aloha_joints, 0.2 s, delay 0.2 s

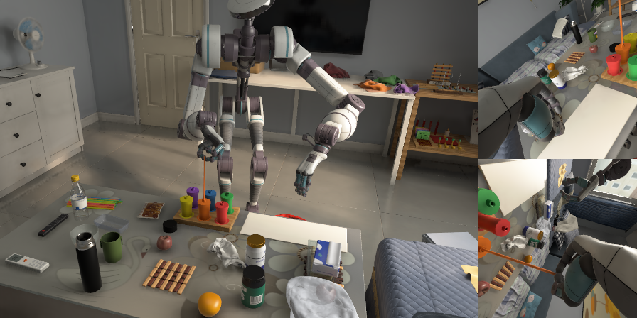R joints 32 14 -9 125 2 -48 -65, 724 -212 325, 80 -48 -36, 51 86 -1, 0, tips 25 48 133, 27 68 135, 9 55 83. L joints 75 45 -51 92 62 -55 -6, 799 209 219, 0 0 -100, -77 64 0, 21, tips 21 -37 153, 30 -79 155, 6 -79 155. Torso joints 347. Camera 2145 -167 967, -91 7 -41, 6 100 3
[1.307, 0.782, -0.892, 1.600, 1.083, -0.953, -0.110, 0.18, 0.021, -0.037, 0.153, 0.030, -0.079, 0.155, 0.006, -0.079, 0.155, 0.551, 0.249, -0.166, 2.178, 0.043, -0.839, -1.142, 0.00, 0.025, 0.048, 0.133, 0.027, 0.068, 0.135, 0.009, 0.055, 0.083, 0.347]

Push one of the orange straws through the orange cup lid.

[1.307, 0.782, -0.891, 1.600, 1.083, -0.953, -0.109, 0.18, 0.021, -0.037, 0.153, 0.030, -0.079, 0.155, 0.006, -0.079, 0.155, 0.504, 0.242, -0.170, 2.108, 0.020, -0.723, -1.140, 0.00, 0.025, 0.051, 0.132, 0.028, 0.066, 0.134, 0.009, 0.055, 0.083, 0.347]
